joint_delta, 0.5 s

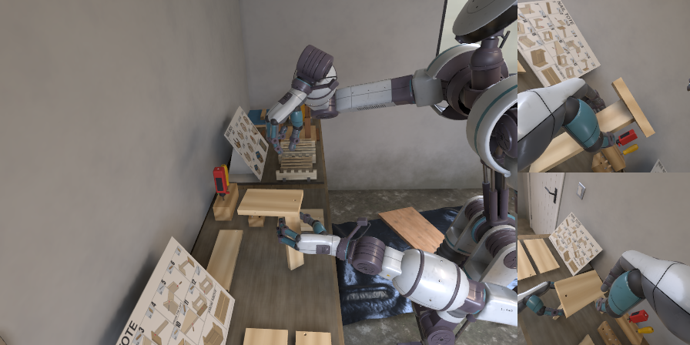R joints 85 23 -53 117 57 -101 48, 597 67 1268, 0 0 -100, 88 48 0, 7, tips 22 38 153, 24 78 155, 8 54 93. L joints -2 15 -5 124 34 -17 72, 586 129 1035, 56 -83 4, -83 -56 -1, 48, tips 24 -23 153, 30 -92 154, 6 -92 154. Torso joints 545. Base. Camera 531 980 1704, 15 -86 -49, -99 -12 -9

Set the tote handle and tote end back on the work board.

R501499500499500500499501t500500500i500500500m500500500 L501502498494502504499485t500458487i499527493m500513497 B500500500
